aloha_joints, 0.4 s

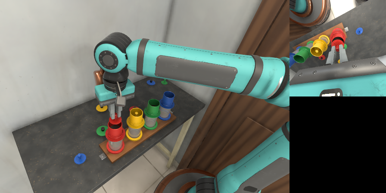R joints -46 -12 104 0 88 46, 389 343 208, 0 0 -100, 0 100 0, 11. Camera 32 492 613, 62 -46 -63, -51 -85 12
[-0.809, -0.206, 1.819, -0.003, 1.527, 0.811, 0.10]

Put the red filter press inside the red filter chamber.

[-0.809, -0.206, 1.877, -0.003, 1.470, 0.811, 0.00]
